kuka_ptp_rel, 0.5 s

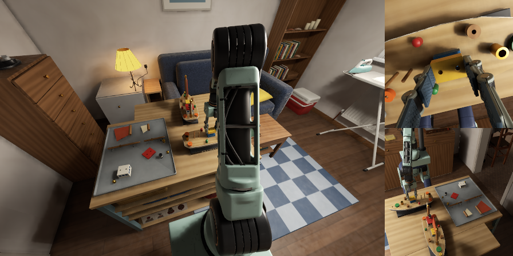R joints 10 33 -10 100 7 48 -23, 511 -153 961, 0 0 -100, -1 -100 0, 49. Torso joints 394. Base. Head -16 45. Camera -2 113 1532, 68 -19 -71, -27 -96 0

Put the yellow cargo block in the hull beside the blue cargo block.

PTP_REL {A1 0.20, A2 1.24, A3 0.25, A4 0.50, A5 0.24, A6 -1.74, A7 -0.20}
GRIP(38.8)
